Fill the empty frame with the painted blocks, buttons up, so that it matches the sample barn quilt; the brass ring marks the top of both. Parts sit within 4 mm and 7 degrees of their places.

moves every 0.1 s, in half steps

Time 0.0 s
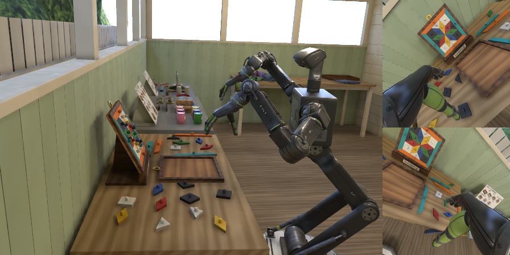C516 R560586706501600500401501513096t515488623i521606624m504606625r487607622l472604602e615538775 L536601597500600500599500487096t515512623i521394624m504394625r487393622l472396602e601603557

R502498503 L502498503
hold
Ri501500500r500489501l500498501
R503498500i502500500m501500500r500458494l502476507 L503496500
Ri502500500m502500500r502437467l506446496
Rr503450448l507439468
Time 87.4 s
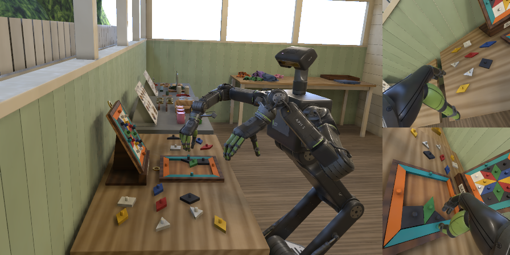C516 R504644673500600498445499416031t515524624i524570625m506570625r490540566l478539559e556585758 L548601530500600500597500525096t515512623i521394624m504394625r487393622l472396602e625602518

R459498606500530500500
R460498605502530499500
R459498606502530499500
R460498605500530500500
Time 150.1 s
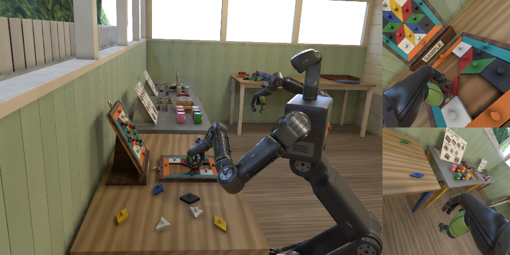C516 R603609745499600499431500572031t515524624i524570625m506570625r490540566l478539559e691589738 L510657634501600501599499488008t515467624i524445625m506443624r490457557l479459552e544638560

Lt500506500i500490500m500492501r500500502l500501502
Lt500504500r500502504
Lt500501500r500500504l500502505
Lr500502506
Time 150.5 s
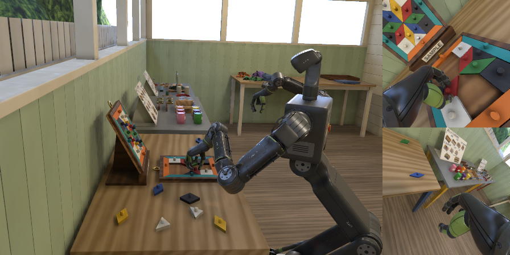C516 R603609745499600499431500572031t515524624i524570625m506570625r490540566l478539559e691589738 L510657634501600501599499488022t515472624i524436625m506435625r490459561l478460555e544639560

Li499500500l501501504
hold
Lr500500502
Ll500500501
hold
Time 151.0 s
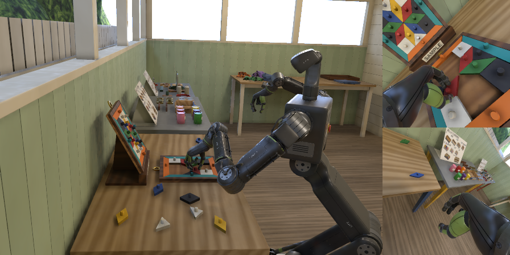C516 R603609745499600499431500572031t515524624i524570625m506570625r490540566l478539559e691589738 L510657634501600501599499488021t515471624i523435625m506435626r490460566l479461559e544639560

L500488497t500505500i500495500m500495500e496490501
L500468497e488482507
L499454488
L497454474500504500500
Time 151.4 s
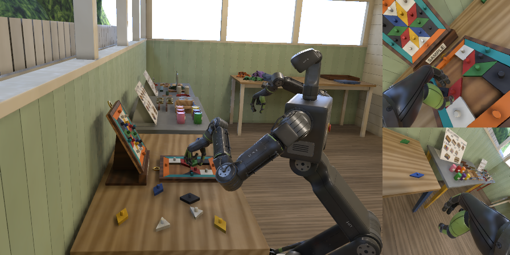C516 R603609745499600499431500572031t515524624i524570625m506570625r490540566l478539559e691588738 L510650632501600501599499488030t515476624i523431625m506430626r490460566l479461559e542636561

L496462450498510501500
L493472427500516500500
L490482406500520500500
L490492393500522500500
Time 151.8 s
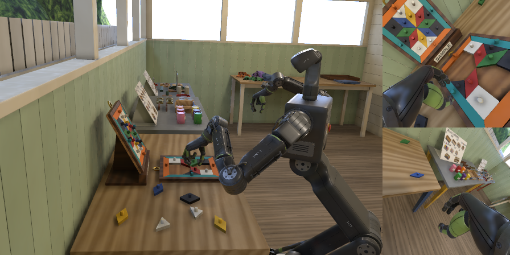C516 R603609745499600499431500572031t515524624i524570625m506570625r490540566l478539559e691588738 L508645615500600500597500475031t515476624i523430625m506430626r490460566l479461559e543632545

L491498388500522500500
L492500387500522500500
L492498397500522500500e562416375
L493498414500518500500
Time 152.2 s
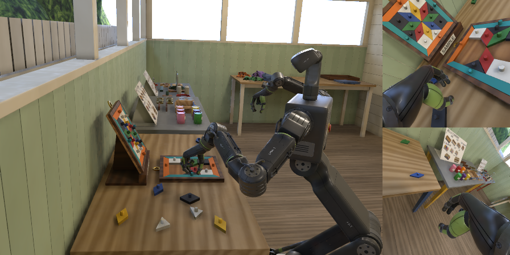C516 R603609744499600499431500572031t515524624i524570625m506570625r490540566l478539559e691588738 L507645594500600500592500461031t515476624i523430625m506430626r490460566l479461559e556618516

L493498424500514500500
L494500434500512500500e542364431
Re498500501 L493498452500510500500e520322461
L496498472500508500500e502328493
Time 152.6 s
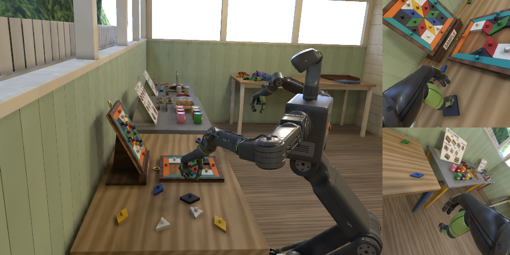C516 R603609744499600499431500572031t515524624i524570625m506570625r490540566l478539559e691588738 L505645579500600499587500451031t515476624i523430625m506430626r490460566l479461559e564589502

L498498478500508500500e502374509
L497498474502506499500
L496498470500504500500
L496512462500506500500
